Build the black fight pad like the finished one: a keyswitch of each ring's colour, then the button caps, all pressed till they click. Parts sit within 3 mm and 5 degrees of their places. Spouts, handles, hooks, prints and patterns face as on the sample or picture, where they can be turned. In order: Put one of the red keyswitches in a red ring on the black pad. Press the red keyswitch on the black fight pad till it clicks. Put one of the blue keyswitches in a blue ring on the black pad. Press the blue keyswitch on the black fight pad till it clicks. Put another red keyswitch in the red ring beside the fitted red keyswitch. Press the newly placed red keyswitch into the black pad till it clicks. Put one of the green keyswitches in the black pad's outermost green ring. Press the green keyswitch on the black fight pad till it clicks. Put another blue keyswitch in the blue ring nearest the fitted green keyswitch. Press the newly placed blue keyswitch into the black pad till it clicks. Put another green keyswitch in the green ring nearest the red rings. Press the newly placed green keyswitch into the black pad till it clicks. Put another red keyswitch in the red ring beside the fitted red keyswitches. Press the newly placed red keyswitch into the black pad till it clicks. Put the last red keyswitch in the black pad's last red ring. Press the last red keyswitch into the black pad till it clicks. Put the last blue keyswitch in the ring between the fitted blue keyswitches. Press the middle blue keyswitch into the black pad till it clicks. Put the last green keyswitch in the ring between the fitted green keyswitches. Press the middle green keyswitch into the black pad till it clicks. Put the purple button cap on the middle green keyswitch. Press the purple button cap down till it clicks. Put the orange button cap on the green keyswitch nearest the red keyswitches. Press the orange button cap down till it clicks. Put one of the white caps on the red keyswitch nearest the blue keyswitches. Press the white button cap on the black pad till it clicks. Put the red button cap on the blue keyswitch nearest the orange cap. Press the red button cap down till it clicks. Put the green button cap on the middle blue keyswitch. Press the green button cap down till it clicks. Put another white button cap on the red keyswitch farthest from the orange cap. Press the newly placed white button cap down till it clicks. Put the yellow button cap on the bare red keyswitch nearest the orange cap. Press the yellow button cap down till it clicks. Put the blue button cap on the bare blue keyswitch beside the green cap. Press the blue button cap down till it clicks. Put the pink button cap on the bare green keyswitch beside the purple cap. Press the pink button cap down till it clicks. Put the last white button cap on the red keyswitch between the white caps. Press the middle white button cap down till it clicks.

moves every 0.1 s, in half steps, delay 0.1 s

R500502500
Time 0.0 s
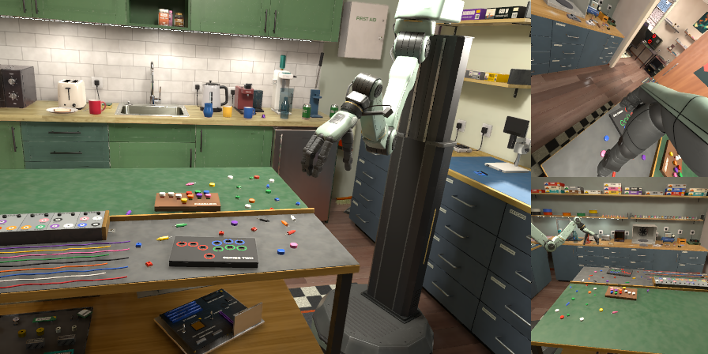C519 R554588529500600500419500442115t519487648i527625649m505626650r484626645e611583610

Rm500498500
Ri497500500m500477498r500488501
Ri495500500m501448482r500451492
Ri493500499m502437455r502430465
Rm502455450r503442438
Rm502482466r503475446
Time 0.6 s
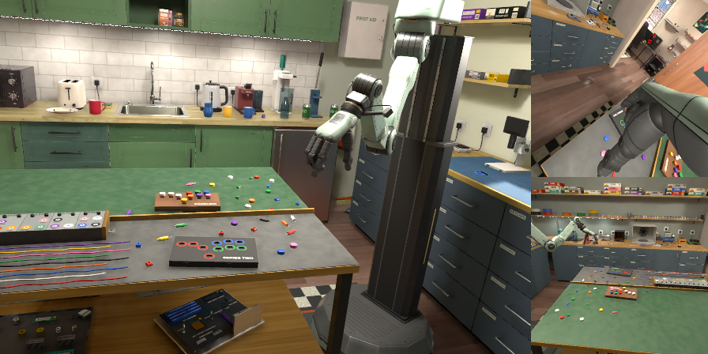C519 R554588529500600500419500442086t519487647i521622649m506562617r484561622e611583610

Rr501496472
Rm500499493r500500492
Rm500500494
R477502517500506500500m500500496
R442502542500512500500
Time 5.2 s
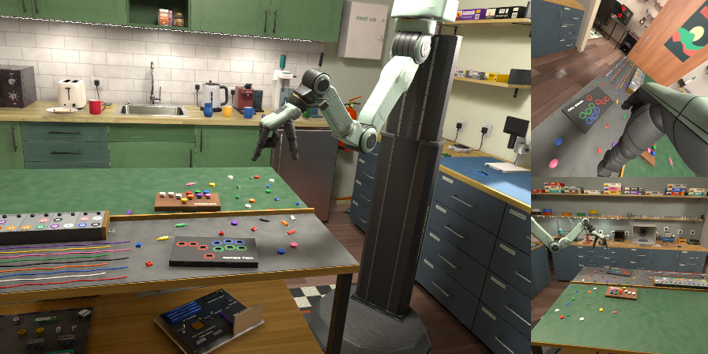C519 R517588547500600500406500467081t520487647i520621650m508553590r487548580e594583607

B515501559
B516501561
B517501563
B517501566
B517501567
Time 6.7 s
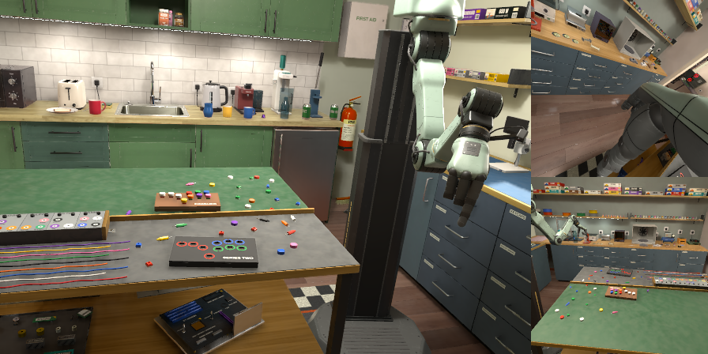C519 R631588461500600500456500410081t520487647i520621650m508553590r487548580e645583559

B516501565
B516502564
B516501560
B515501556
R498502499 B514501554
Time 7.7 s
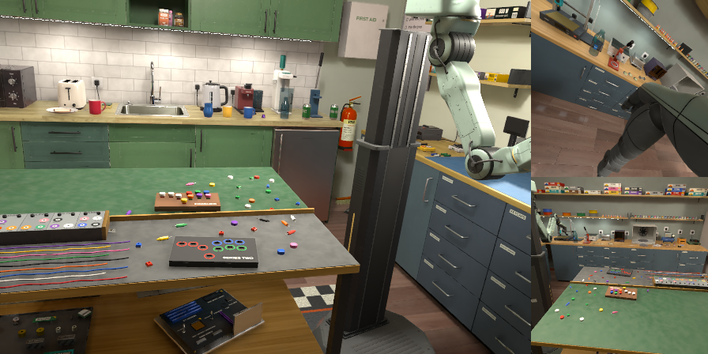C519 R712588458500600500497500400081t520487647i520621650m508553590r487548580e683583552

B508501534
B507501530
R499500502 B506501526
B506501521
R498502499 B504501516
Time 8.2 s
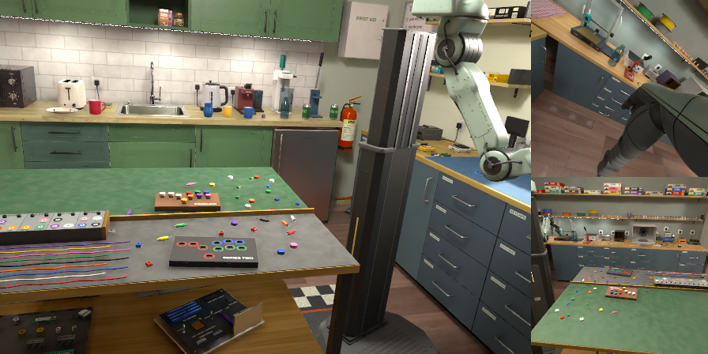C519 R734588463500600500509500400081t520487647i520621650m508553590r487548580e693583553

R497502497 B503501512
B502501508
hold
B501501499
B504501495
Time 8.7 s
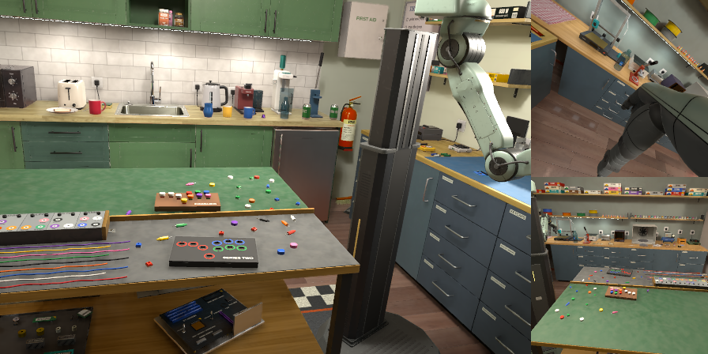C519 R739588465500600500512500401081t520487647i520621650m508553590r487548580e695583553

B509501490
B512501484
B515501478
R500504497 B519500474
B523500469
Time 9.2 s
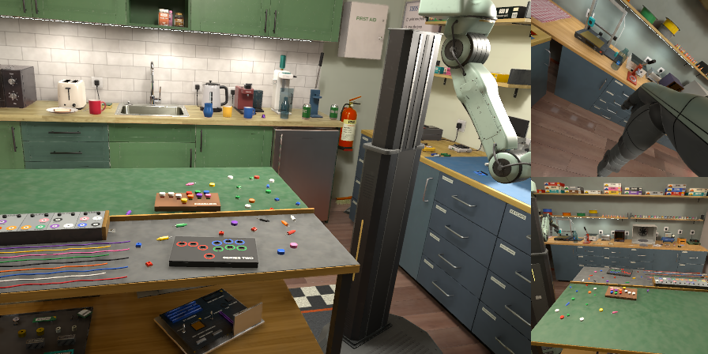C519 R737588457500600500508500400081t520487647i520621650m508553590r487548580e696583546

B526500464
R500504497 B529499459
B532499453
B534498451
B537498448
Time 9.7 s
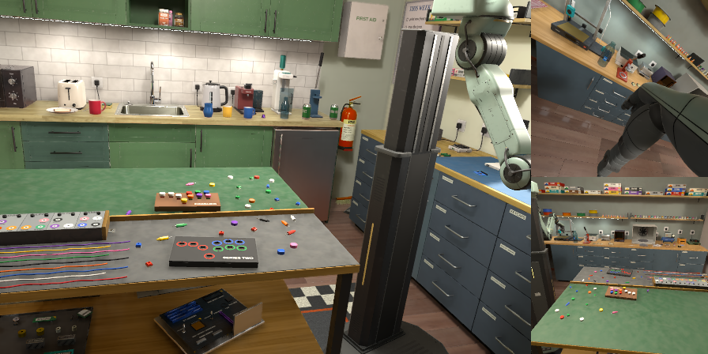C519 R726588435500600500496500400081t520487647i520621650m508553590r487548580e696583527

B541497445
B544497443
R500504497 B546496442
B548496441
R497502500500502500500 B550496440
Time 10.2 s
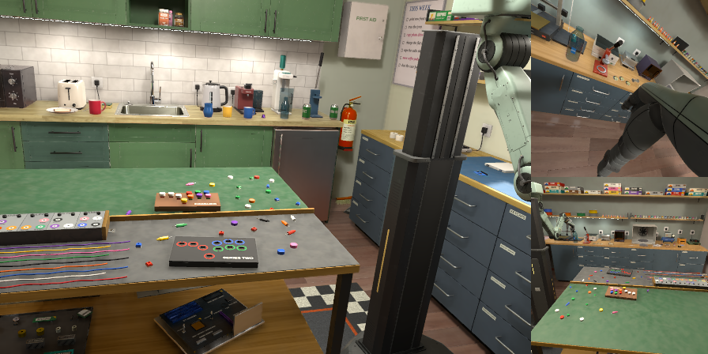C519 R702588405500600500477500403081t520487647i520621650m508553590r487548580e690583501

B552496439
B555495436
B556495435
B557495437
B559495436
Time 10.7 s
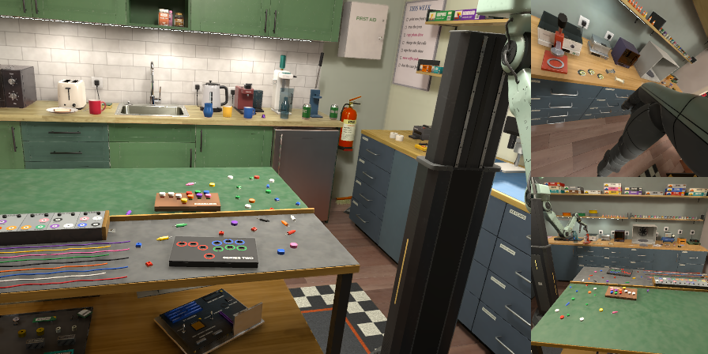C519 R665588375500600500453500412081t520487647i520621650m508553590r487548580e677583470

R492500503 B560495435
B561495433
B561495433
B561495433
B561495433
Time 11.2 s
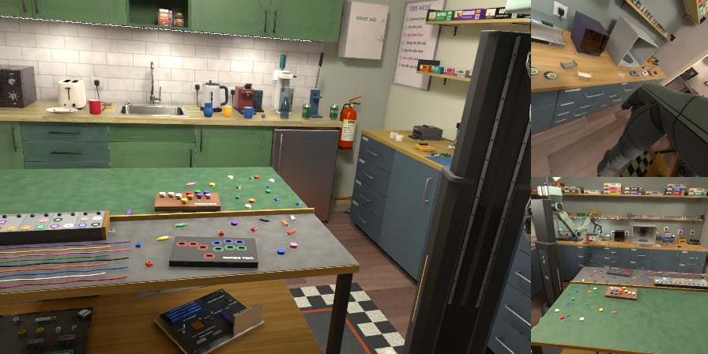C519 R616589351500600500431500427081t520487647i520621650m508553590r487548580e654584441

B562495432
B562495432
B562495432
B562495432
B561495434
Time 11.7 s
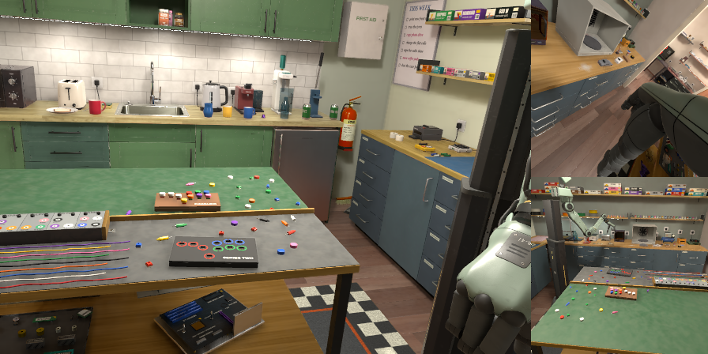C519 R563589342500600501414500449081t520487647i520621650m508553590r487548580e623584418

B560495436
B558495438
B557496440
B556496443
B555496444
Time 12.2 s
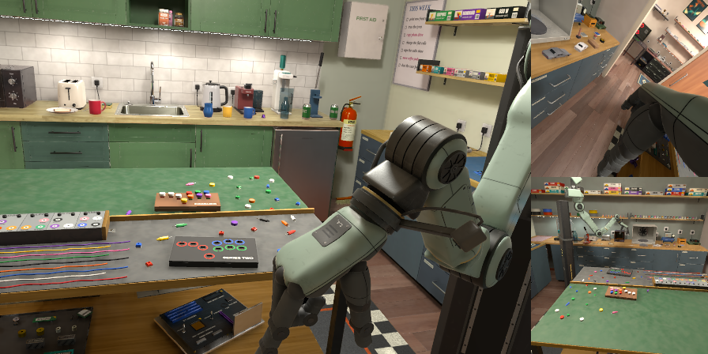C519 R511588347500600500404500473081t520487647i520621650m508553590r487548580e589584405

B553497446
B551497450
R504500501 B549497451
B546497453
B544498457
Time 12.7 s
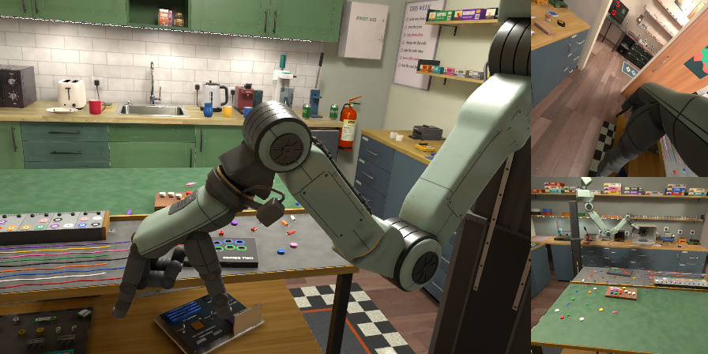C519 R468588362500600500400500496081t520487647i520621650m508553590r487548580e557584401

B541498460
B539498462
B536499465
B534499470
R507494504 B530499472
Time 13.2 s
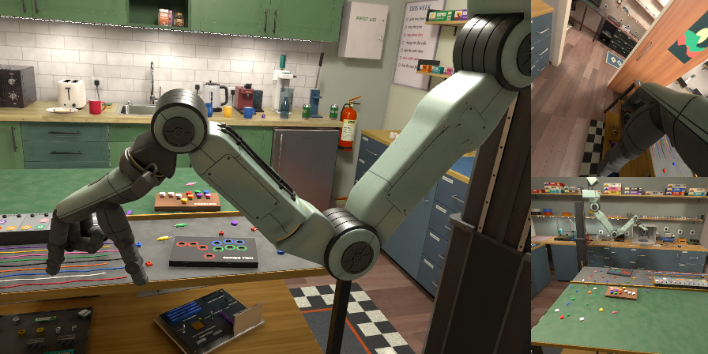C519 R437589380501600500401501513081t520487647i520621650m508553590r487548580e532583402

B527500475
B523500479
B521500480
B518500482
R498500499500498500500 B515500486
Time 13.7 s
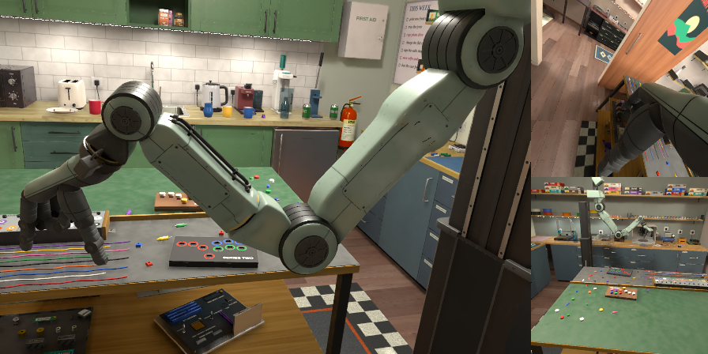C519 R422588393500600500403500523081t520487647i520621650m508553590r487548580e519583404

B511500489
R506496502 B507500492
B503500494
hold
hold
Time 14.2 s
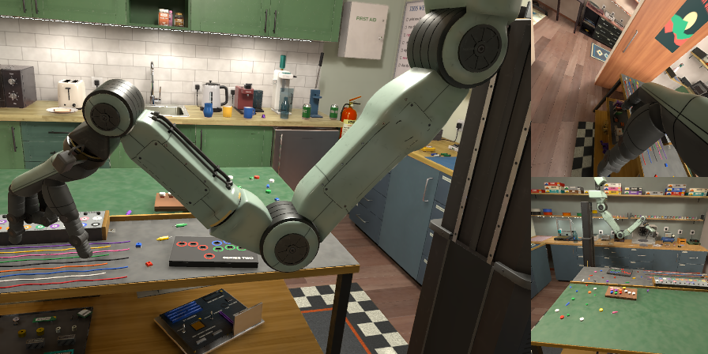C519 R417588396500600500403500525081t520487647i520621650m508553590r487548580e515583405

hold
R502502501 B500500500
R500510500e500510500
R498522499e498522499
R498532499e497534500
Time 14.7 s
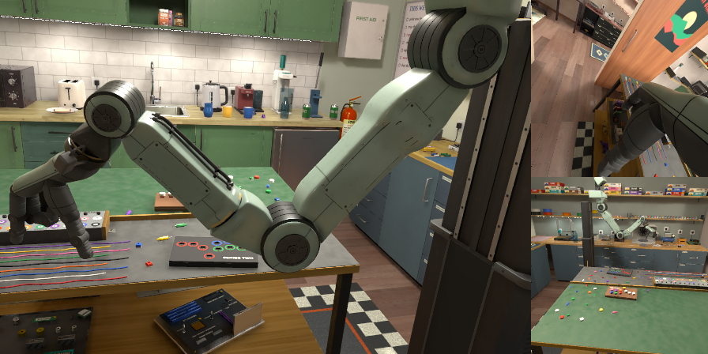C519 R417590397500600500403500525081t520487647i520621650m508553590r487548580e515585405

R500540500e500540500
R502550501e504544501
R502550501e504544501
R500546500e503542500
R500540500e500540500
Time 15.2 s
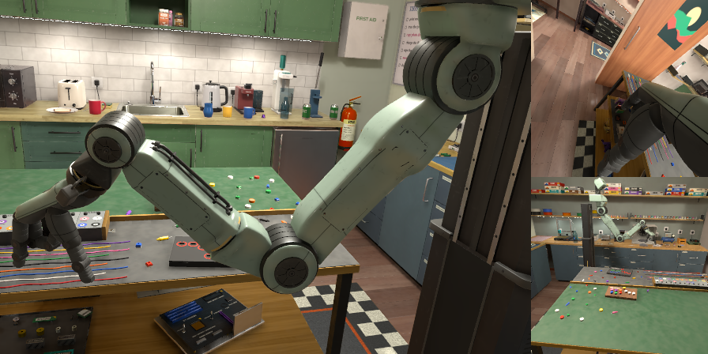C519 R417602397500600500403500525081t520487647i520621650m508553590r487548580e516597405

R500540500e500540500
R500540500e500540500
R500538500e500540500
R500538500e500540500
R500540500e500540500
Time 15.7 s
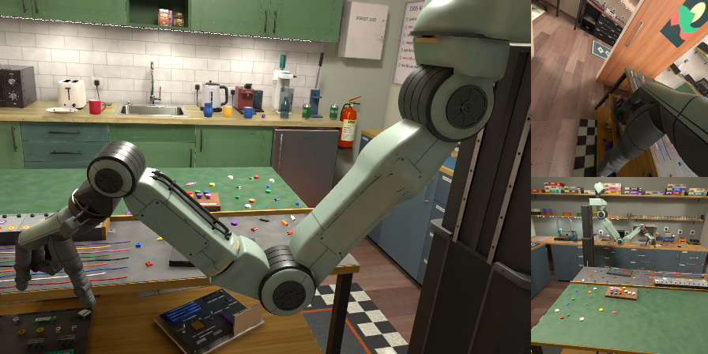C519 R417613397500600500403500525081t520487647i520621650m508553590r487548580e516608405

R500540500e500540500
R500538500e500540500
R500540500e500540500
R500540500e500540500
R500538500e500540500
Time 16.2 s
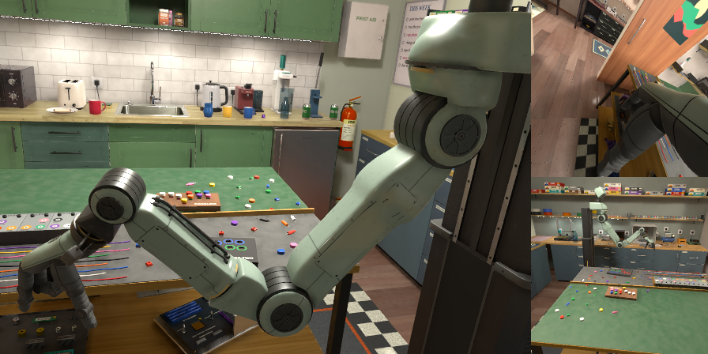C519 R417625397500600500403500525081t520487647i520621650m508553590r487548580e516619405

R500538500e500540500
R500534500e497538500
R502524501e493532499
R500512500e496518499
R500502500
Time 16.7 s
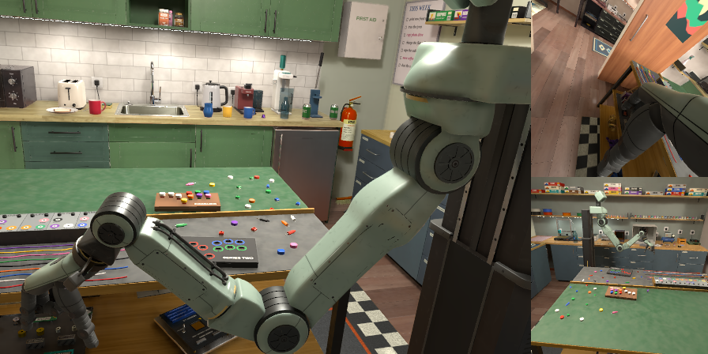C519 R417633397500600500403500525081t520487647i520621650m508553590r487548580e515628405

hold
hold
hold
R499502504i500501500
R503502527500504500500t500503501i500497500
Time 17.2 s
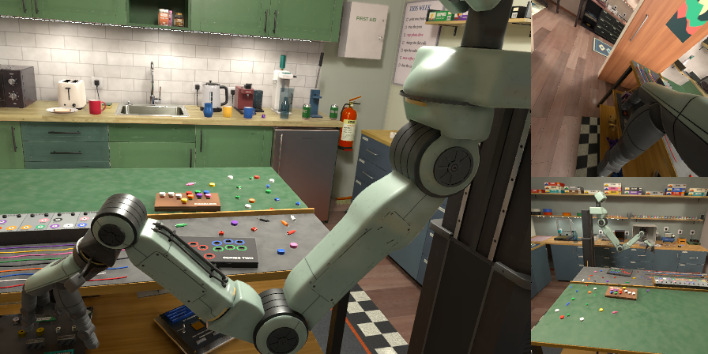C519 R417633397500600500403500525081t520487647i520621650m508553590r487548580e515628405

R507500556500510500500t500507501i500493500
R511500584500516500500t500510501i500491500
R514500603500518500500t500511500i500491500
R514502608500520500500t500510500i500491500
R513500607500520500500t500510500i500490498
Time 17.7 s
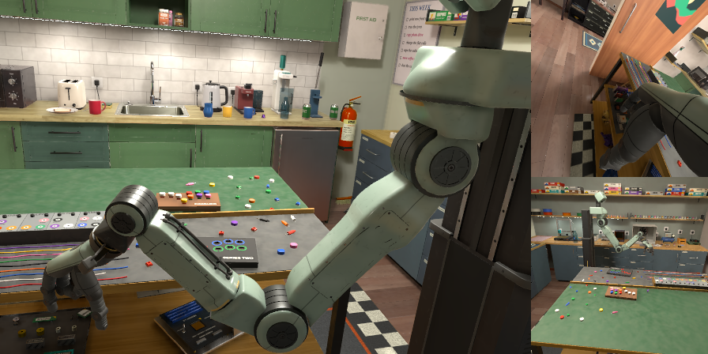C519 R420633417500600500407500537062t520500649i520609650m508553590r487548580e517630414

R514500605501520498500t500510500i500489492
R514500605501520498500t500510495i501490486
R513500607500520500500t500511488i502491484
R514500608502520501500t501509484i502492489
R514500608503518500500t502507486i502491495
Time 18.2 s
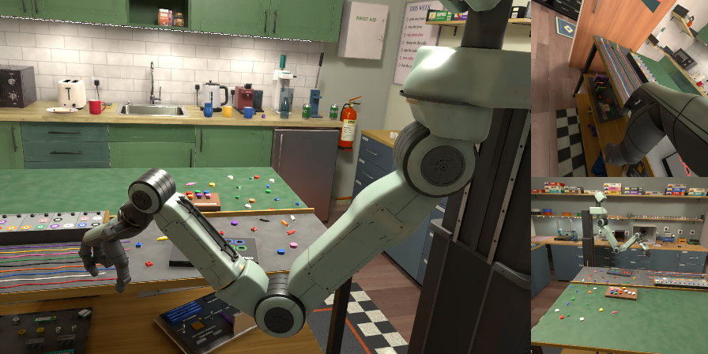C519 R424633446500600499416501554035t520517640i522591633m508553590r487548580e518630425

R514500605501518498500t501507491i501490499
R513500607500520500500t501509496i501495500
R513500607502520501500t500510499i500495500
R516500607503520500500i500497500
R514500605503520500500t500502500
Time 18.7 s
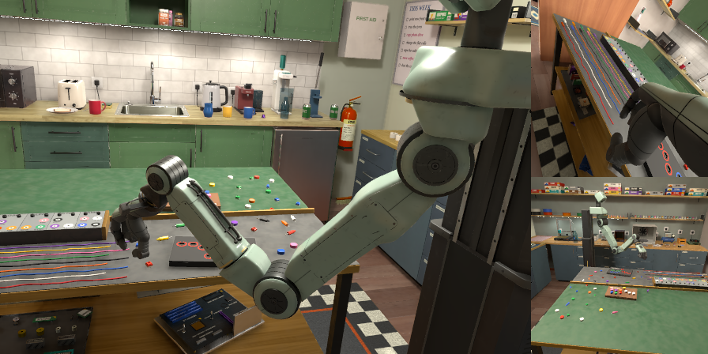C519 R427633476500600499427501568017t522530629i523580631m508553590r487548580e517627437

R513506604502520501500t500501500
R512518596500518500500t500502500
R509534572501514498500t500500499i500498499
R507548543503510500500t501502498i501496498m500500498r500501497
R503546518502506501500t500501500i500500499m500499500r500501500
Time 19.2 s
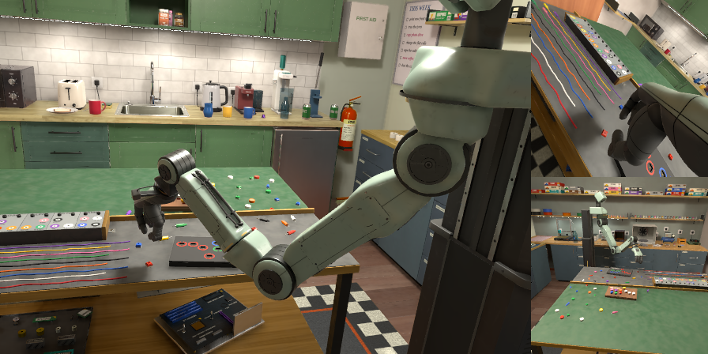C519 R431639500501600499439501579013t522533629i523578630m508553590r487548580e519625445

R500534506502504501500i500502501m500500501r500500501
R500520500m500500501
R501512498
R500506500
hold
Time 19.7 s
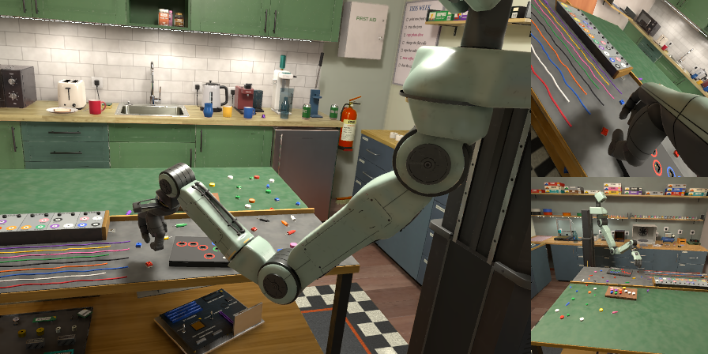C519 R431645502500600500441500581012t522534629i524579631m508552590r487548580e520627444

hold
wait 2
R501500498
R500498497
R500498497
hold
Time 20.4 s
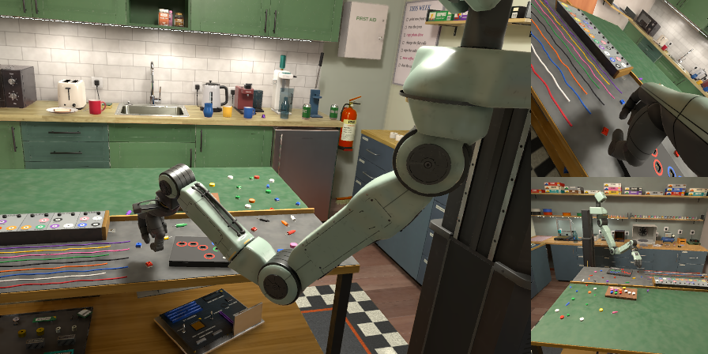C519 R431645501500600500441500581012t522534629i524579631m508552590r487548580e520627444

hold
R496516502
R493530505
R495536503
R496534502
R500530500
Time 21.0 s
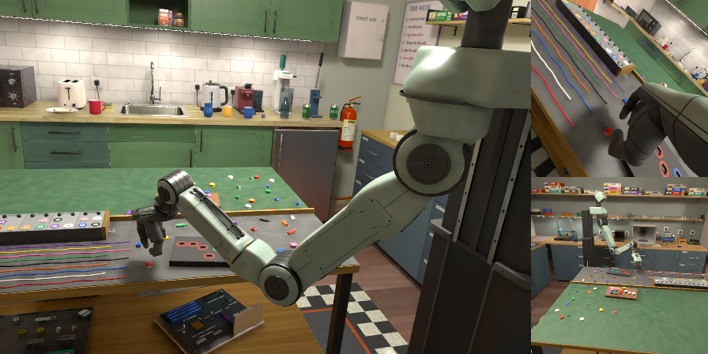C519 R430652502500600500441500581012t522534629i524579631m508552590r487548580e522628444

R500520500
R500514500
R500510500
hold
R500502500
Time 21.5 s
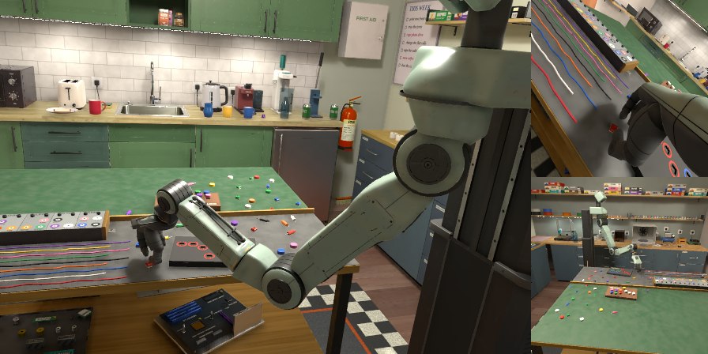C519 R430656502500600500441500581012t522534629i524579631m508552590r487548580e523629443

hold
hold
hold
R501514498
R501528498t500502500i500498500
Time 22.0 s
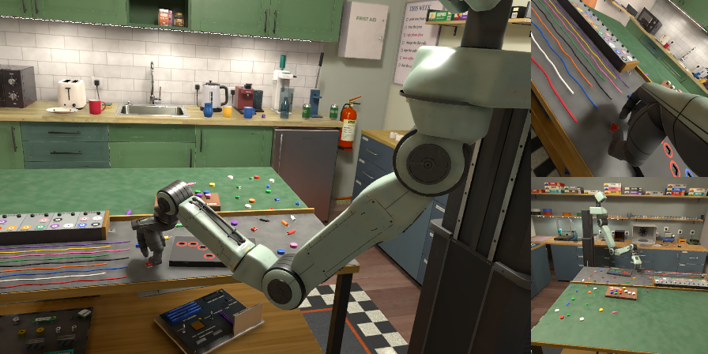C519 R430658502500600500441500581012t522534629i524579631m508552590r487548580e523629443

R500530500t500505500i500495500
R500522500i500495500
R500514500i500495500
Ri500495500
Rt500501500
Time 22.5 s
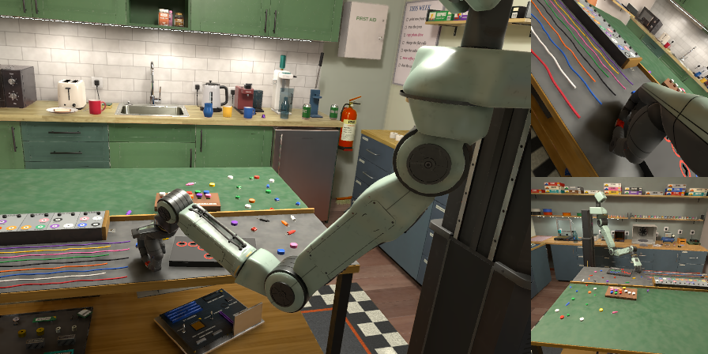C519 R430662502500600500441500581004t522539629i524572630m508552590r487548580e524630442

Rt500498499i500500499
Rt500500498i500499499m500500498r500500498
Rt501502498i501498499m500499496r500500496
hold
Rt500503500i500497500m500500496r500500496
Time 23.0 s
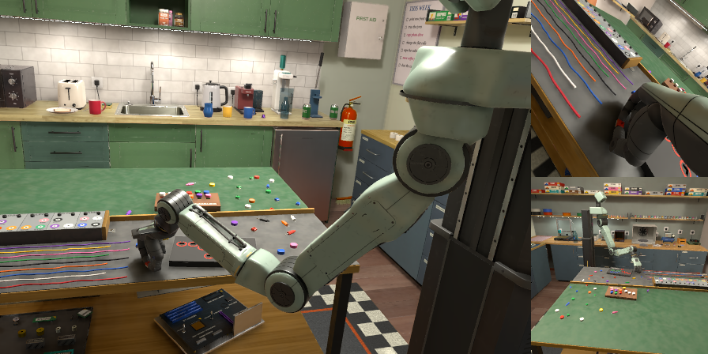C519 R430662502500600500441500581003t522539627i525571629m508552586r487548577e524630442

R501502498t500503500i500497500m500500496r500500497
R501490498m500500496r500500497
R504472501498504499500t501503499i501496499m500500496r500501497
R511448515500516500500t501504499m500500496r500501497
R520440528500526500500m500500496r500501497
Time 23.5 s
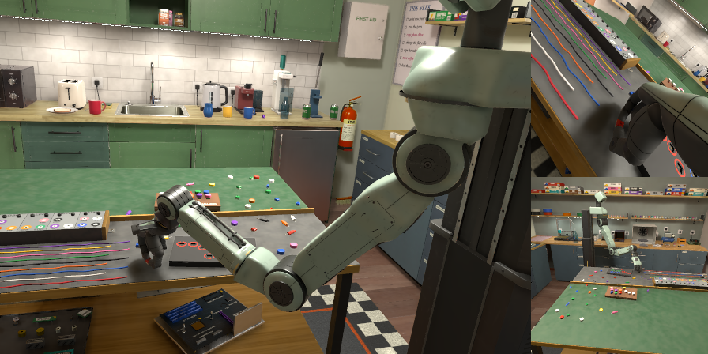C519 R431656503500600500445500584003t523539628i525570630m508552580r487549572e523629443

R530456542500532500500i500496499m500501497r500501497
R536480550498534499500
R538492554498534499500m500502498r500501498
R538498554501534498500
R537500551501534498500
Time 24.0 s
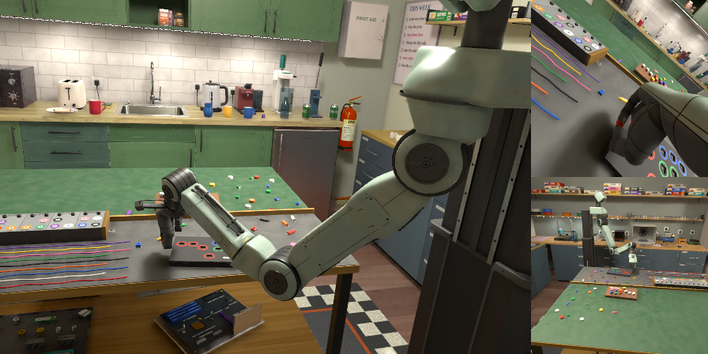C519 R440650517500600499474501597003t523539629i524570631m508554576r486551568e521626448

R534500549501532498500
R531500543501526498500
R524504534500522500500
R516510522500516500500
R509516511501510498500
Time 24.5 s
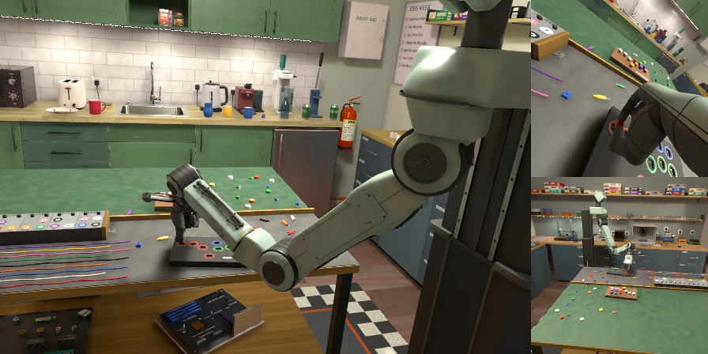C519 R448651527500600499497501600004t523539629i524570631m508554575r486551568e520624452

R503516503
R500510500
R500506500
R500506500
hold
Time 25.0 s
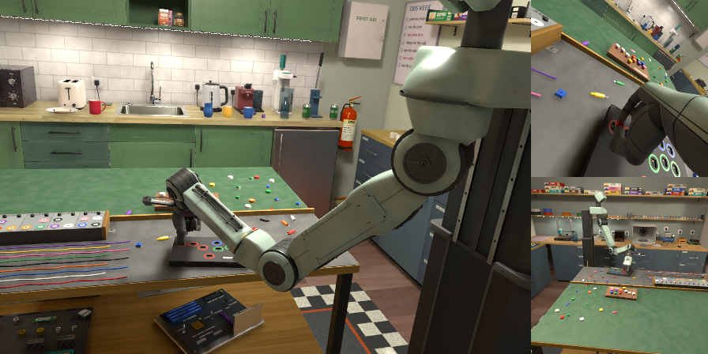C519 R448654528500600500499500600004t523539629i524570631m508554575r486551568e521624452

R500502500
hold
hold
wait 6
R500504500500498500500
R502508501500496500500
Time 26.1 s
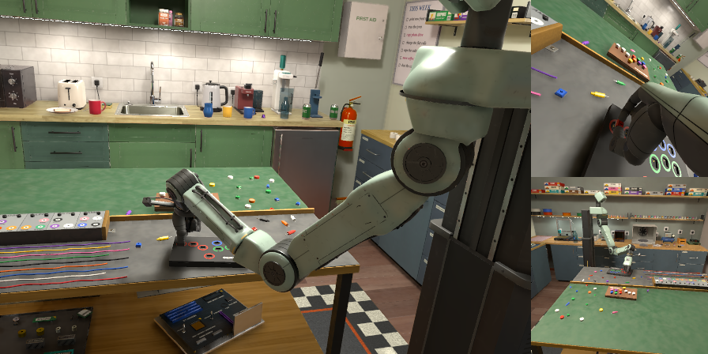C519 R448655528500600500499500600004t523539629i524570631m508554575r486551568e521624452

R502508501
R502506501t500503499r500501500
R500506500t500501500i500499500r500501500
Rt500499500i500501500r500499500
Rr500499500
